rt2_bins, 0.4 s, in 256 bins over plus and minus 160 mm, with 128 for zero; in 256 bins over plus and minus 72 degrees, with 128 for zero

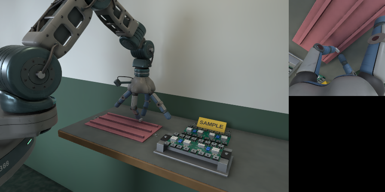R 494 362 47, 0 0 -100, 56 83 0, 19, tips 0 -19 157, 123 0 139, 0 19 157, -123 0 139. Base. Camera 455 -417 341, 6 96 -27, 100 -6 3

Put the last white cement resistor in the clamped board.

0 128 128 121 128 128 128 234 128 128 128 129 128 128 128 127 127 127 128 128 128 128 128
